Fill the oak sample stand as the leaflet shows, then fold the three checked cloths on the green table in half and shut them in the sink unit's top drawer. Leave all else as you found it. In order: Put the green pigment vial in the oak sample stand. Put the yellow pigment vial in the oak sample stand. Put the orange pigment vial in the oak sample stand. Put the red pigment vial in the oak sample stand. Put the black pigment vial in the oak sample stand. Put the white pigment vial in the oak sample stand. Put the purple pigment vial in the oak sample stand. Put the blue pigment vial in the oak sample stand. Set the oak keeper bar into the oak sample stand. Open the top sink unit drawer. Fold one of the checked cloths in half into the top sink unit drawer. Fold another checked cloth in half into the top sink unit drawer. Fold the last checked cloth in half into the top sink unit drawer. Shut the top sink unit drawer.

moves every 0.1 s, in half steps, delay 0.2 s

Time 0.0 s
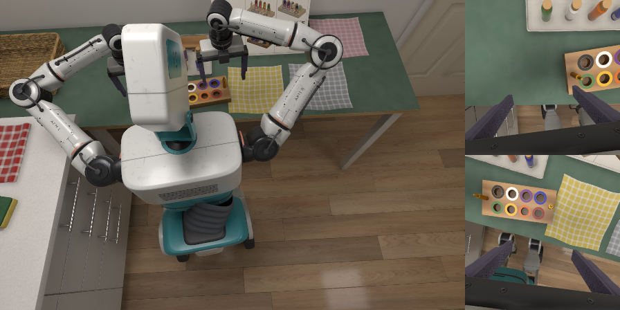C566 R488697412500600500598500519128e559643392 L406721417500600500598500519128e346665372

hold
B503500495
B509500481
B517499464
B524499449
R503502501 L503500503 B528499441
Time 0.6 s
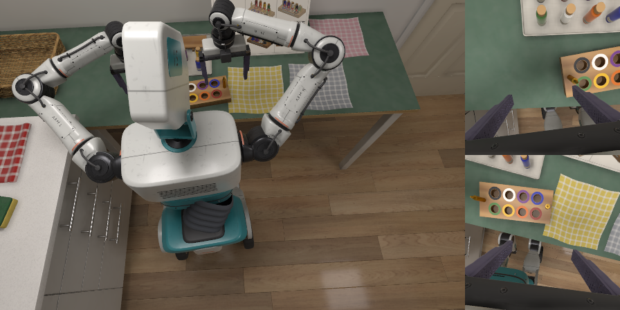C566 R492697414500600500599500514128e562643390 L411720423500600500599500513128e349665382

B529499439
B526498444
B521499454
L499500498 B514499469
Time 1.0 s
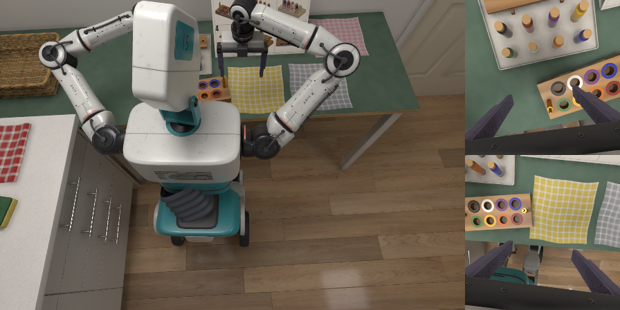C566 R505697419500600500600500497128e569644385 L427720442500600500600500497128e358665407

B506500486
R497498499 L497500497
R497498499
hold
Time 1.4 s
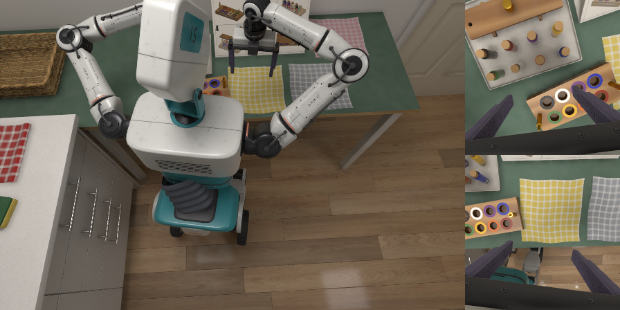C566 R512697420500600500599500490128e574644380 L436721449500600500599500489128e366665424

hold
hold
hold
R516500502 L482502510500494500487
R534500503 L462502522500488500462
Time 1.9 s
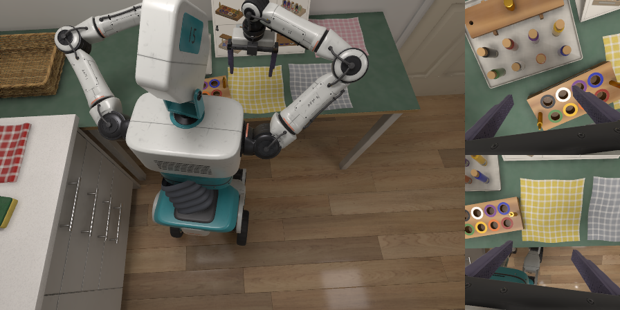C566 R512697420500600500599500490128e574644380 L435721449500600500599500489128e365665424

R552500505 L441502535500484500500
R563500506 L425504544500480500460
R570500508e534526473 L420504546500476500460
R570500508e530524473 L421506546500476500460
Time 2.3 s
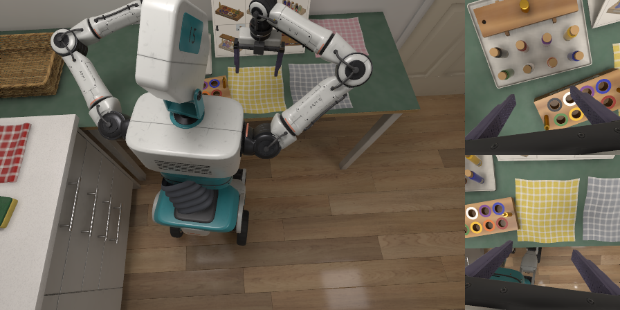C566 R521697421500600500599500490128e580649376 L425721455500600500600500499096e358668420

R568500507e527526476 L430522540501480502477
R563500506e522524480 L442536533501484502494
R546500507e515516485 L467536520501490502500
R528500504 L490532506
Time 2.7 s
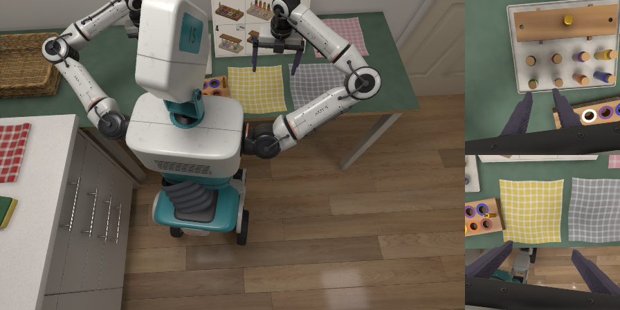C566 R534697422500600500599500490128e586653372 L411724463500600500599500514044e353671417

R513500501 L500518500
hold
hold
L500512500
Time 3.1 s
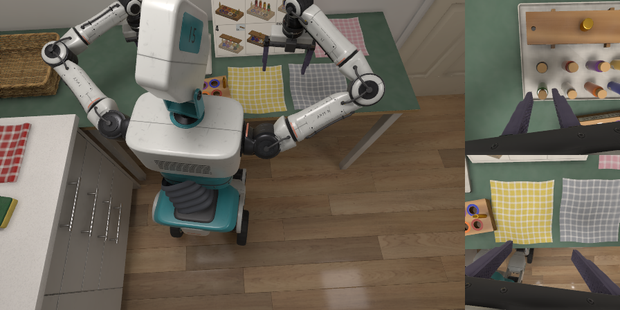C566 R542697423500600500599500490128e588656369 L406730466500600500598500519042e351673416

L500526500
L500540500
L500546500499498498500
L500538500
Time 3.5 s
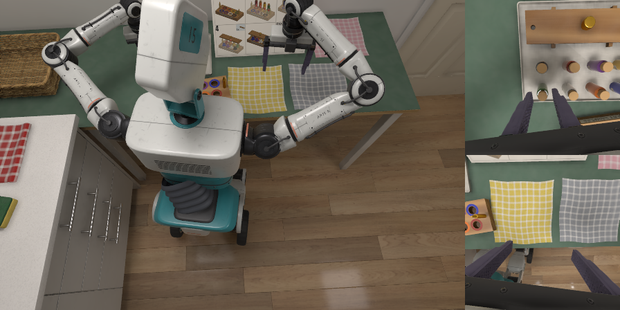C566 R542697423500600500599500490128e588656370 L406734466500600500598500519042e350676416

L499524498502500499500
L500512500
Le502492499
hold
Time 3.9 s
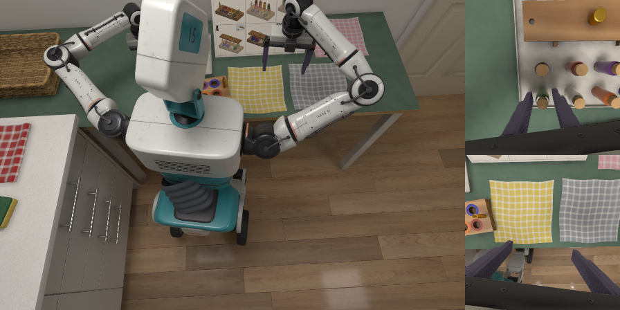C566 R541697423500600500599500490128e588656370 L406741466500600500598499519042e349678416

hold
L499498498500500500476
hold
L502500499
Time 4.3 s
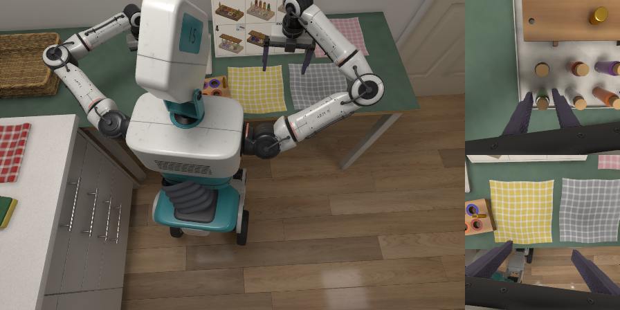C566 R541697423500600500599500490128e588656370 L406741466500600501598500519042e350677416

hold
hold
hold
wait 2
L500480500
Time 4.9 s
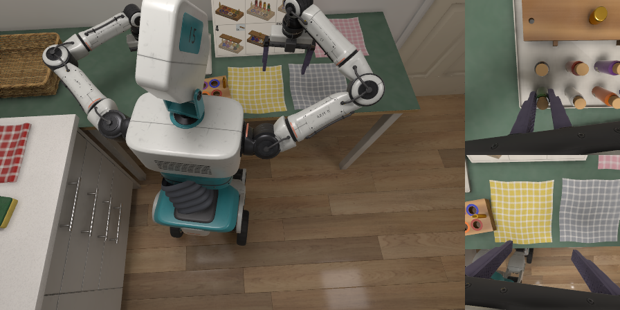C566 R541697423500600500599500490128e588656370 L406741466500600501598500519026e350677416

L500454500
L500428500
L499414498498500501500
L510414487
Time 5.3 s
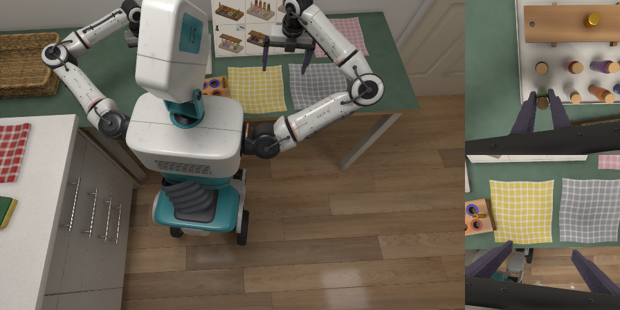C566 R541697423500600500599500490128e588656370 L406734466500600501598499519026e350676416

L521426472
L538456450e507472495
L551484431
L555496425
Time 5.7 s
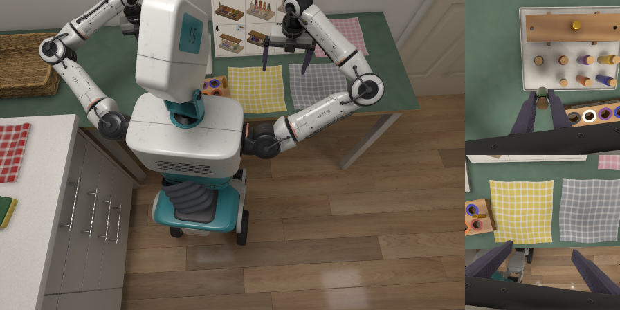C566 R541697423500600500599500490128e588656370 L410717461500600500598500519026e352669416

L557498424
L559500423
L559500423
L557498424e525474507
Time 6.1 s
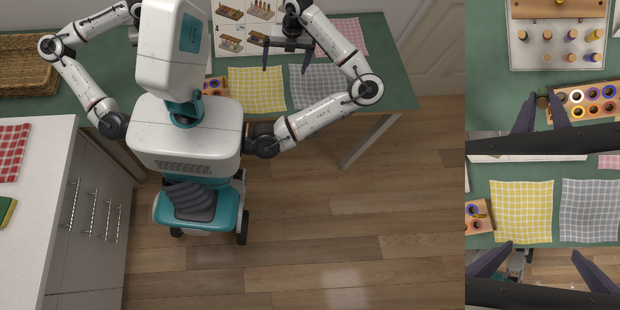C566 R541697423500600500599500490128e588656370 L422716444500600501598500519026e354665416

L555500425e529470507
L553516430
L545534440
L527558465
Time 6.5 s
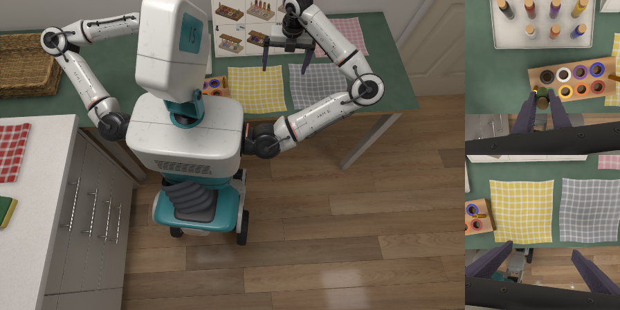C566 R541697422500600500599500490128e588656370 L436717426499600501598500519026e362659418

L509576490
L502564499
L500538500
L500516500
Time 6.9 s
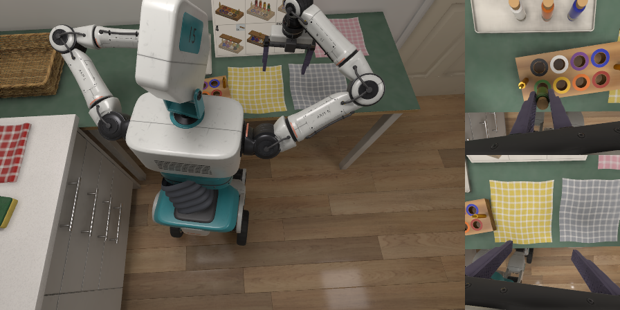C566 R541697423500600500599500490128e588656370 L439731421500600500598500519026e364663422

hold
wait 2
L500502500
L500508500
L500512500
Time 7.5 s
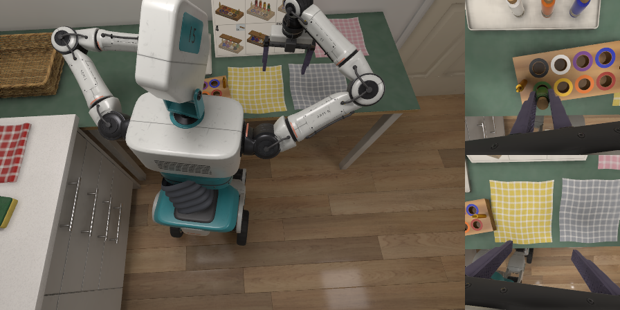C566 R541697423500600500599500490128e588656370 L439733421500600500598500519026e363664422

L501510502
L501510502500502500500
L500510500
L500510500
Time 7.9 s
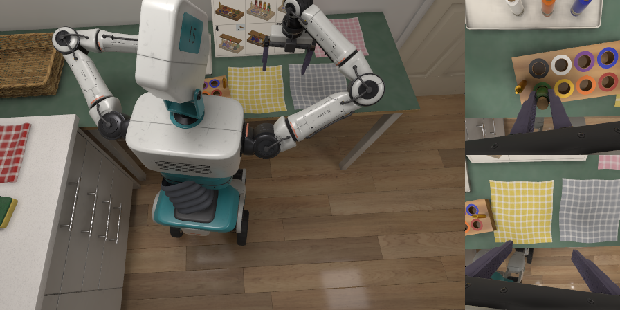C566 R541697423500600500599500490128e588656370 L439735421500600500598500519026e364665423

L500512500
L500512500
L500510500e502498499
L500510500
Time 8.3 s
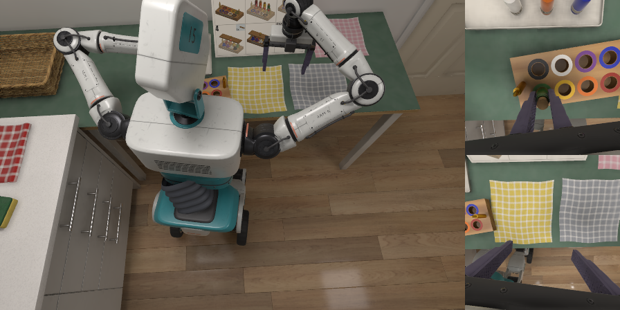C566 R541697423500600500599500490128e588656370 L439738421500600500598500518026e364667423

L500510500
L500508500
L500500500
hold
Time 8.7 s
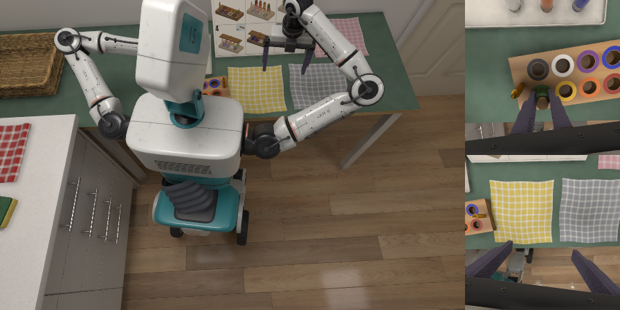C566 R541697422500600500599500490128e588656370 L439740421500600500598500518026e364667423

hold
hold
hold
hold
L500500500500500500514
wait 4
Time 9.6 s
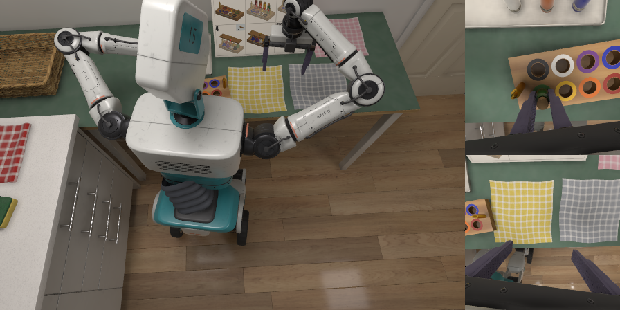C566 R541697423500600500599500490128e588656370 L439740421500600500598500518040e364667423

hold
L500480500
L498456501
L500434504
L504424516500498500500
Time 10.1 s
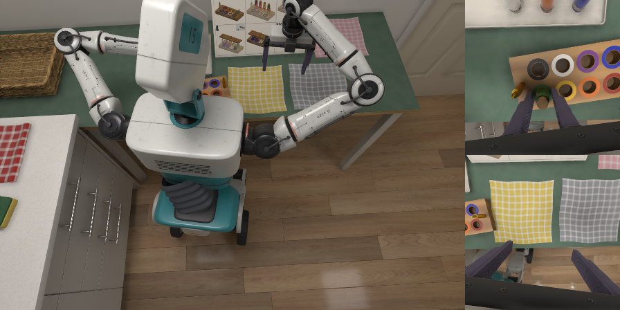C566 R541697423500600500599500490128e588656370 L439737421500600500598500518040e363665422

L511444543
L519472572
L521492587e534500519
L520500589501500502503
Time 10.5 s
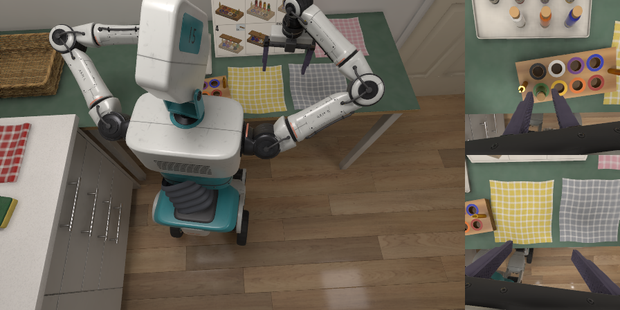C566 R541697422500600500599500490128e588656370 L441723428500600500598500519040e367661423

L522502590
L522502590
L520502591
L522502590e547506519
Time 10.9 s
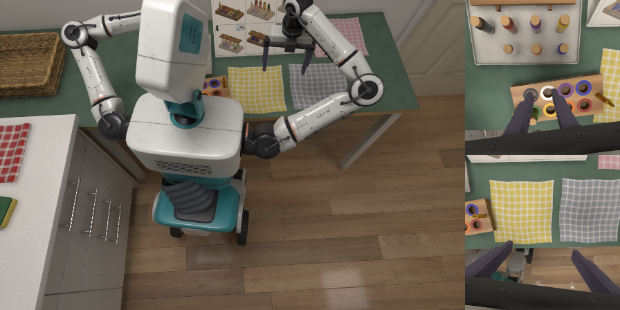C566 R541697423500600500599500490128e588656370 L446723448500600499598501519040e376663428

L522504590e553504519
L523504592e557508517
L522508590e563512517
L520516585
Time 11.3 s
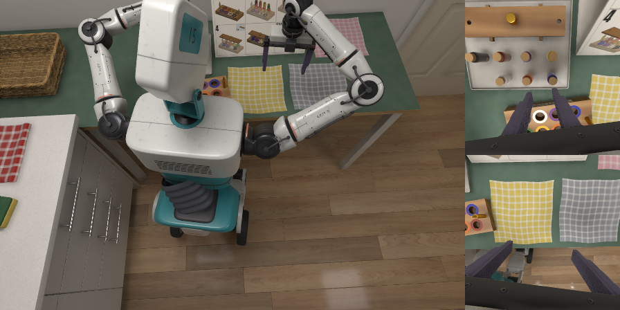C566 R541697423500600500599500490128e588656370 L451723468500600499598501519043e388665432

L515542561
L507570532
L502572514
L502558504
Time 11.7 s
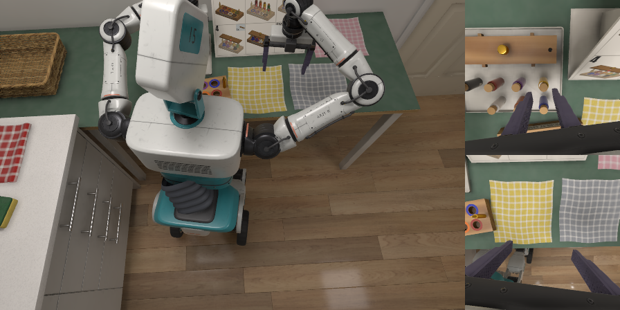C566 R542697423500600500599500490128e588656370 L455729483499600499598501519043e398671435

L500538500
L500524500
hold
hold
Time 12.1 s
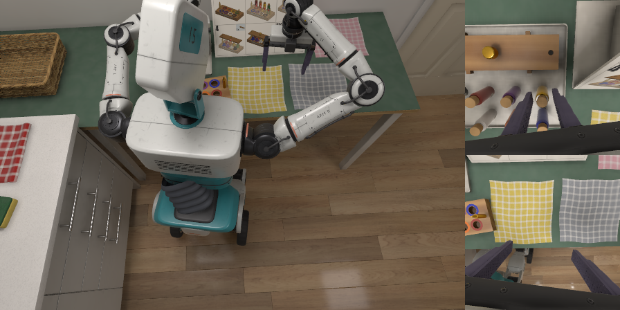C566 R541697423500600500599500490128e588656370 L455741484500600500598500519043e397675436

hold
L500500500
L500500500500500500476
hold
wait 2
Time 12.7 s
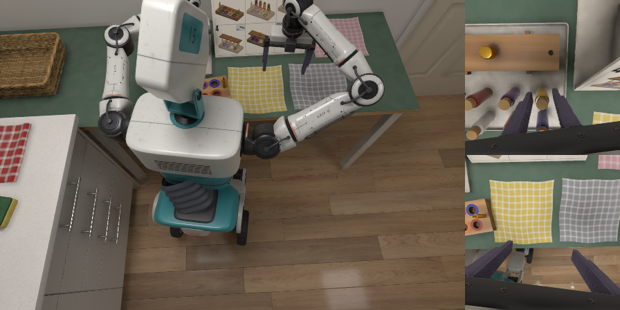C566 R541697423500600500599500490128e588656370 L455741484500600500598500519043e397676436

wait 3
L500500500500500500492
hold
hold
L500480500e503484497
L500456500e504474494
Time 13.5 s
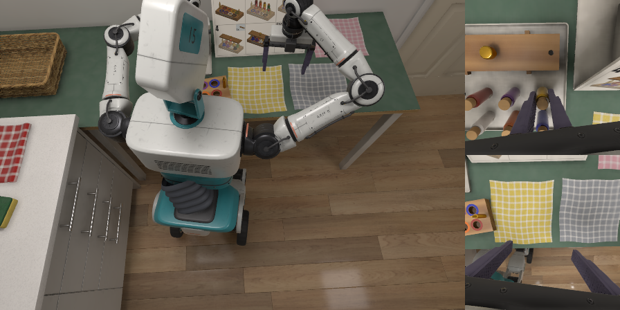C566 R541697423500600500599500490128e588656370 L455741484500600500598500519026e397676436

L500430500e510466492
L501414497
L500410489
L501418476500502500500
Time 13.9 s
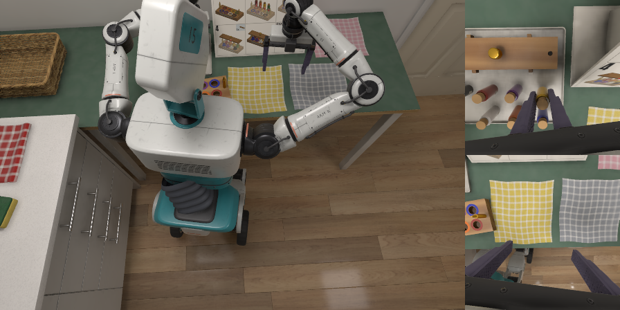C566 R541697423500600500599500490128e588656370 L455730484500600500598500519026e399668435

L497448447
L495478420e446476484
L495494409e443480483
L496498406e450486484
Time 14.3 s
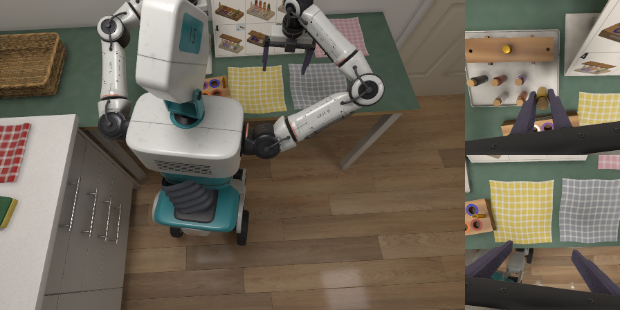C566 R542697423500600500599500490128e588656370 L455715475500600501598500518026e392661432

L498500406e457490485
L497500404e463490485
L497500404e468490485
L498500406e474488485
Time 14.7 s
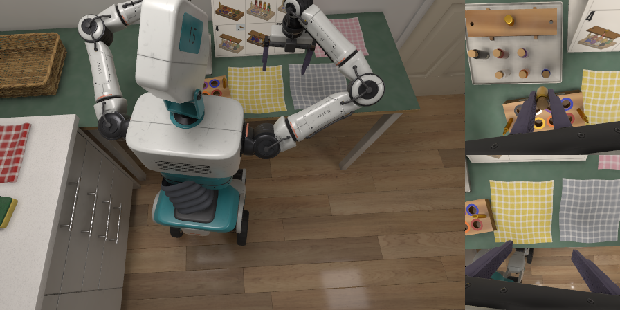C566 R541697423500600500599500490128e588656370 L453715454500600501598500518026e382658428

L495500405e479486485
L497504408e481488486
L497530425
L498558449
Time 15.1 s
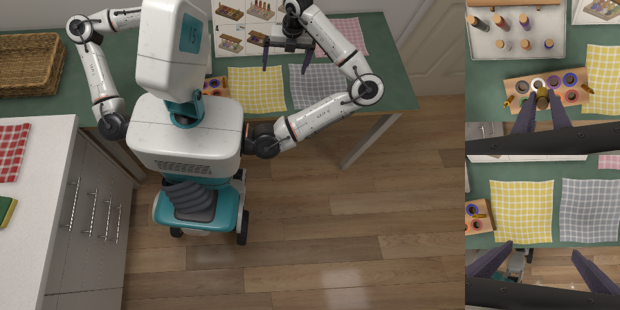C566 R541697423500600500599500490128e588656370 L452715433500600501598500518026e377655425

L500570474
L501568491
L501550497
L500528500499500498500
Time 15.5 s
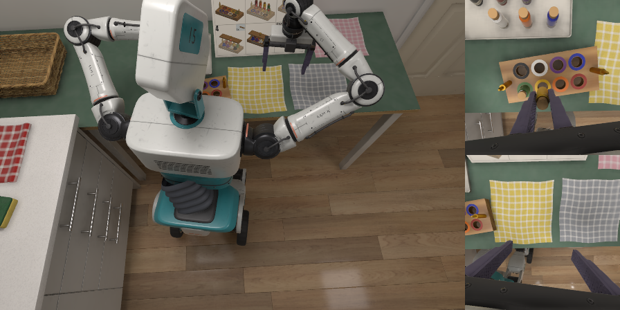C566 R541697423500600500599500490128e588656370 L452727424499600500598500518026e377660427

L500512500
hold
L500500500
hold
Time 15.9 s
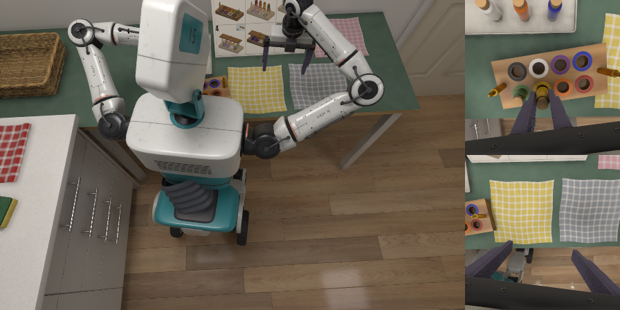C566 R541697423500600500599500490128e588656370 L452733424500600500598500519026e376662428

L500500500
L500504500
L499508498
L499510498501498502500
L500512500
L500512500
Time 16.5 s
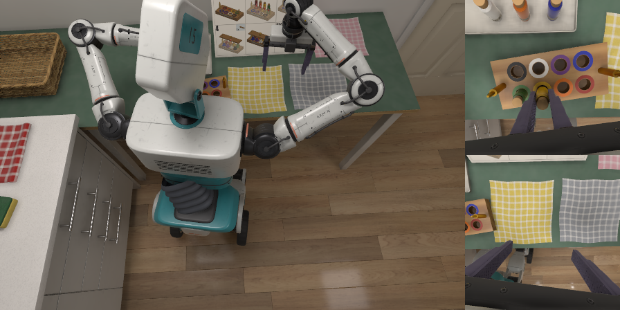C566 R541697423500600500599500490128e588656370 L451734424500600500598500519026e377663428

L500510500
L500510500
L500512500
L500512500
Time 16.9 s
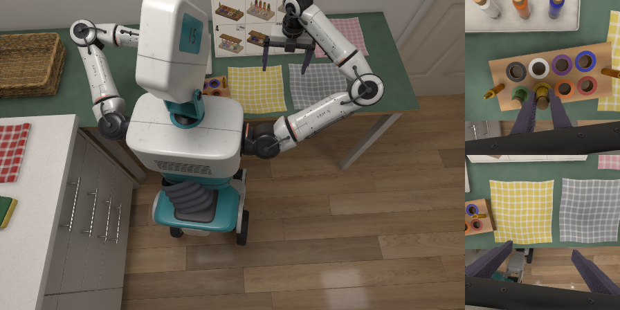C566 R541697423500600500599500490128e588656370 L452736424499600500598501519026e377663428

L500510500
L500510500
L500510500e500498500
L500508500
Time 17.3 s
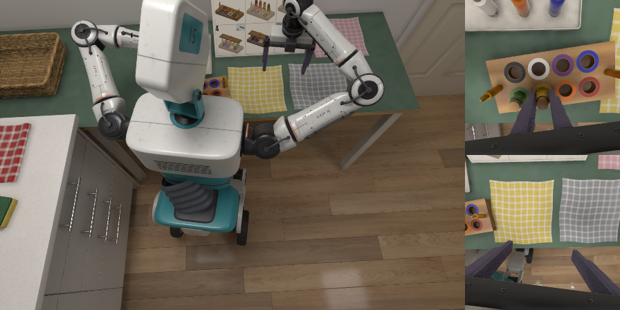C566 R541697423500600500599500490128e588656370 L452739424499600500598501519026e377665429

hold
L500500500
hold
hold
hold
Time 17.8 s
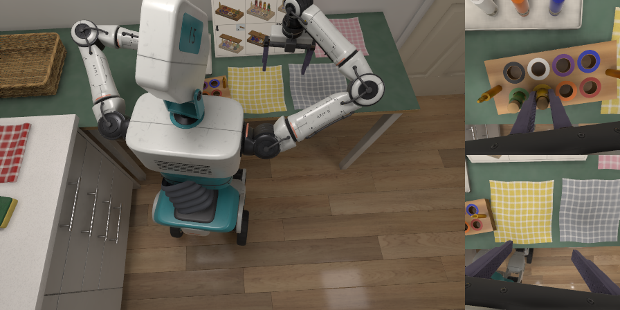C566 R541697423500600500599500490128e588656370 L452740423499600500598500519026e377664429

hold
hold
L500500500500500500514
hold
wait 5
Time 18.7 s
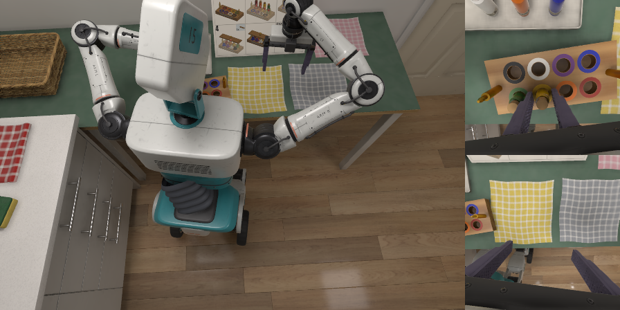C566 R541697423500600500599500490128e588656370 L452740423499600500598500519040e377664429

hold
L500480500
L501456502
L499432507499502498500
L496422517
L488444544
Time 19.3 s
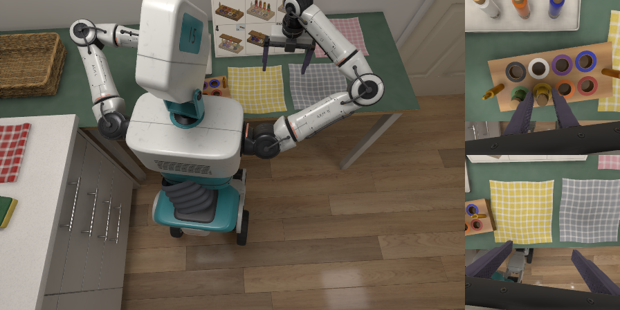C566 R541697423500600500599500490128e588656370 L452733424500600500598500519040e376661427

L479474574500500500503
L474494589
L473500591e492512501
L473502591e497510503
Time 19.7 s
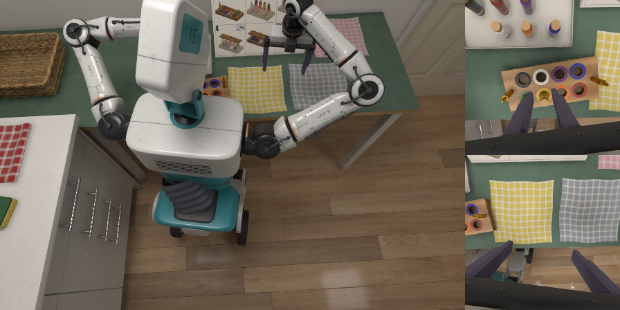C566 R541697423500600500599500490128e588656370 L448723436501600500598499519042e373662426

L475502591e503512507
L475506591e508512510
L475514586
R500500500 L482542562
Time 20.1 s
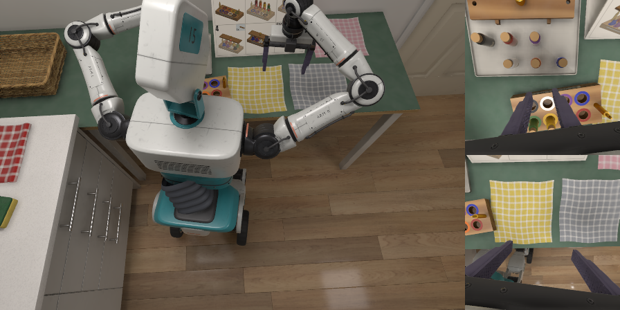C566 R541697423500600500599500490128e588656370 L443723456501600499598499519043e374664428

L491568532
L497570514
L500560504
L502542499
